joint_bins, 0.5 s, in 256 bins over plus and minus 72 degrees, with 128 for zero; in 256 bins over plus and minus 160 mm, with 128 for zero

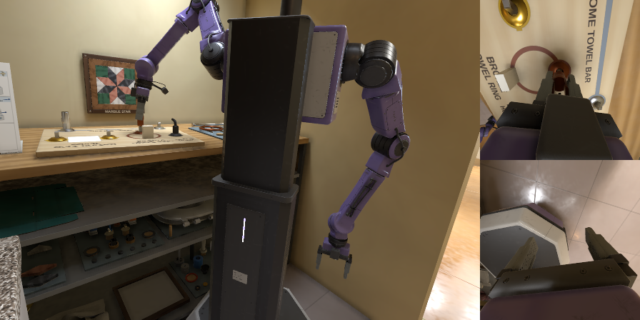R joints 39 23 40 64 -147 -26 118, 200 -242 421, 0 0 -100, 0 -100 0, 94. L joints 150 24 -85 124 52 -35 22, 62 620 945, -12 12 -98, 71 70 0, 29. Torso joints 759. Base. Camera -740 -228 1082, 88 39 -27, 43 -90 7

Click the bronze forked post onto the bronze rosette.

128 128 128 128 128 128 128 255 126 131 130 126 130 128 133 52 128 128 128 128
